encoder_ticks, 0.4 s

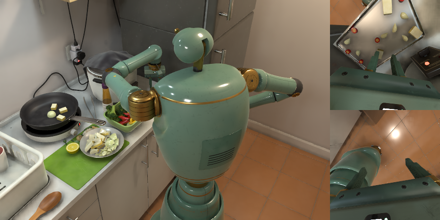R joints -16 74 -37 136 50 -77 85, 182 -321 711, 0 0 -100, 0 -100 0, 110. L joints 91 12 -82 85 122 -119 -86, 498 13 941, -2 0 -100, 32 95 0, 33. Torso joints 288. Base. Camera -798 551 1869, 71 -33 -61, -41 -91 1
1864,2891,1628,3597,2620,1174,3011,110,3083,2183,1119,3020,3439,696,1069,33,288,0,0,2048

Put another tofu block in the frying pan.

1864,2891,1628,3597,2620,1175,3010,110,3038,2119,1137,2914,3366,715,964,33,288,0,0,2048
